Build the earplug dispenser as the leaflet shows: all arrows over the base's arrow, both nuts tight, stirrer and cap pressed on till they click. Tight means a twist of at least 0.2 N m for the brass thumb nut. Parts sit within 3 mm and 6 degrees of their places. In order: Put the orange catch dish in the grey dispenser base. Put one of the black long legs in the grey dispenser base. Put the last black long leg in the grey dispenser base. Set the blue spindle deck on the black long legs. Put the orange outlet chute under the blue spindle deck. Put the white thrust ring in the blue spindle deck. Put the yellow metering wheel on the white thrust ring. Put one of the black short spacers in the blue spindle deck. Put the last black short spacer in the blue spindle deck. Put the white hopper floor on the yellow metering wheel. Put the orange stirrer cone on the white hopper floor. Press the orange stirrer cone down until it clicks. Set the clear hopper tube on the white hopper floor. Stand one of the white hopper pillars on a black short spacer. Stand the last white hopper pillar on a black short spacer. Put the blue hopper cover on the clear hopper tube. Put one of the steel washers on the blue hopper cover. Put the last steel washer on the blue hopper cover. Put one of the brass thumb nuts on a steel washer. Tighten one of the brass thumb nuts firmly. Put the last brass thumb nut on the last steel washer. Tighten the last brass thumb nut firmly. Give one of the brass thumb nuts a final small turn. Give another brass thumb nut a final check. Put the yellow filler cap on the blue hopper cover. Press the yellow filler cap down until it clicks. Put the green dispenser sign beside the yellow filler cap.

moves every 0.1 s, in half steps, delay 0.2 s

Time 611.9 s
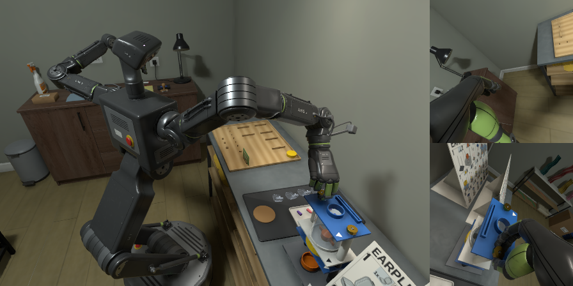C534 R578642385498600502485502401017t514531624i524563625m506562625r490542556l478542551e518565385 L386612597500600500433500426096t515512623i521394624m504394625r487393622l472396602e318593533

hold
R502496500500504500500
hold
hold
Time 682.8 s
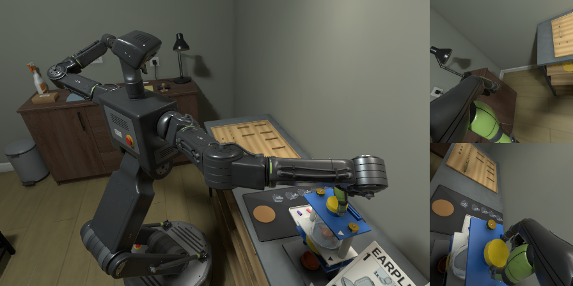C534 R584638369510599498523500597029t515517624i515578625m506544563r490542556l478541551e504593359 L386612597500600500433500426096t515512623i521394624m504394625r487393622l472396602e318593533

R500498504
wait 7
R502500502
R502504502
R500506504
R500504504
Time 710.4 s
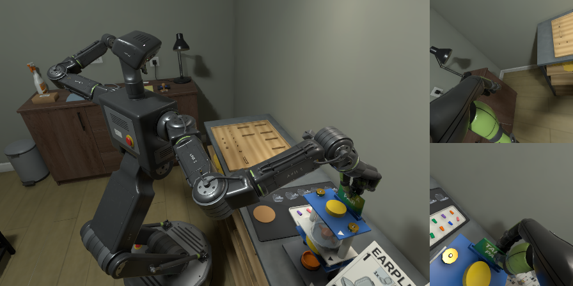C534 R593631373510599491593494536000t515539624i522553625m507551625r490543556l478542550e498612355 L386612597500600500433500426096t515512623i521394624m504394625r487393622l472396602e318593533

R500504504502500502500
R500504500506500501500
R502504498510500503500
R502504496512500503500
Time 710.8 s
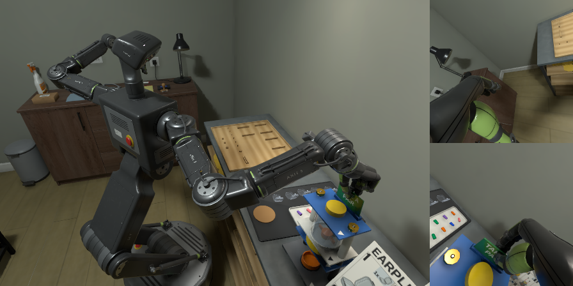C534 R593633374509599494593494537000t515539624i522553625m507551625r490543556l478542550e498613355 L386612597500600500433500426096t515512623i521394624m504394625r487393622l472396602e318593533

R504504496510500503500
R502504498506500503500
R502504500
hold
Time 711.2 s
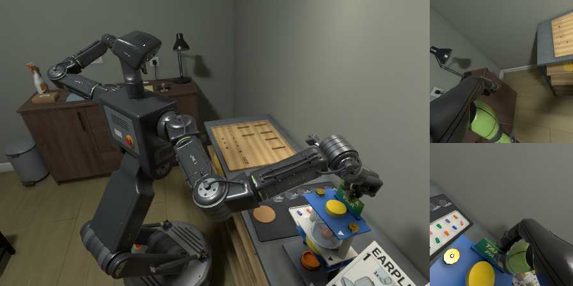C534 R593634373507600501593494536000t515539624i522553625m507551625r490543556l478542550e499614355 L386612597500600500433500426096t515512623i521394624m504394625r487393622l472396602e318593533

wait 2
Rt500509497i500496498m499495497
Rt499500500i500499500m500499500
Rt500498500i500502500m500502500
Rt500496500i500504500m500504500
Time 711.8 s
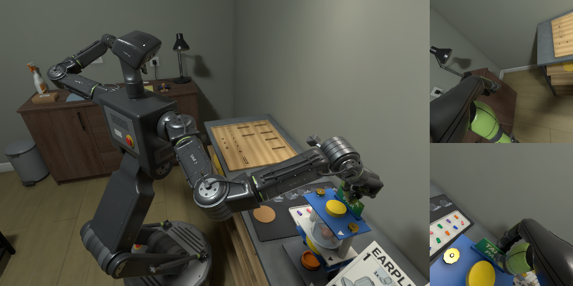C534 R593634373507600501593493536000t515539624i523553625m506551625r490543556l478542550e499614355 L386612597500600500433500426096t515512623i521394624m504394625r487393622l472396602e318593533

Rt500492500i500509500m500512500r500499502l500499501
Rt500491500i500509500m500511500r500497503l500499503
Rt500495500i500506500m500508500r500498506l501498506
Rt500499500i501502500m500502500r500499504l501498506
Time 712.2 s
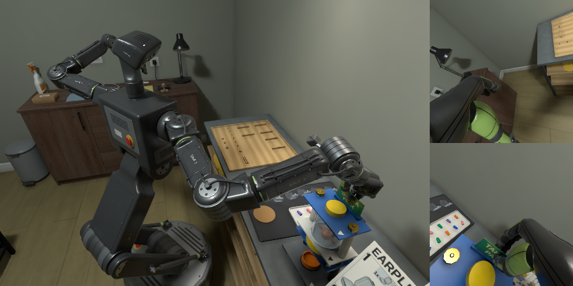C534 R593634373507600501593494536011t515533624i523559625m506559625r490542557l478541551e499614355 L386612597500600500433500426096t515512623i521394624m504394625r487393622l472396602e318593533

Rr500500503l500499502
Rr500500502l500500502
R500494502r500500502l500500502
R500488502r500500502
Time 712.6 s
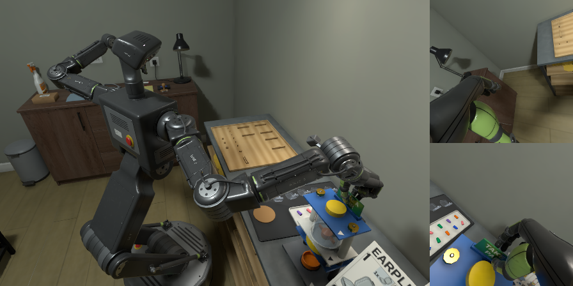C534 R593634373507600501593493536018t515530624i524563625m506563625r490540562l478539556e499614355 L386612597500600500433500426096t515512623i521394624m504394625r487393622l472396602e318593533

R500480504r500500502
R500472504r500500502l501500501
R500468502r500500502
R500470502
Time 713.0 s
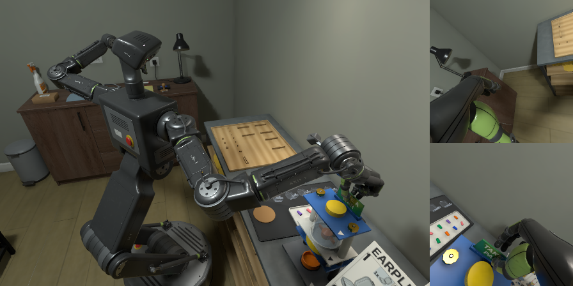C534 R593631373507600501593493536018t515530624i524563625m506563625r490540565l479539559e500613355 L386612597500600500433500426096t515512623i521394624m504394625r487393622l472396602e318593533

R500478502l500500501
hold
R500496502
hold
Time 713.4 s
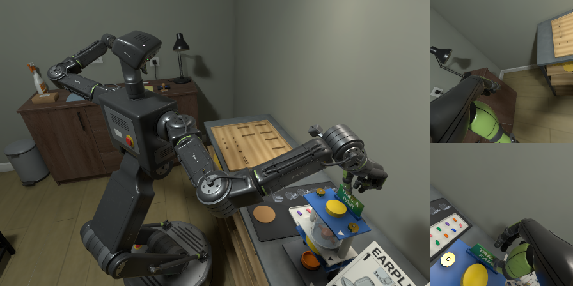C534 R593626373507600501593493536018t515530624i524563625m506563625r490540566l479539560e501612356 L386612597500600500433500426096t515512623i521394624m504394625r487393622l472396602e318593533

hold
R500484504t500488500i500513500m500512500
R497470506t500479500i500521500m500521500
R481466512
R462470520i500511500e481506492
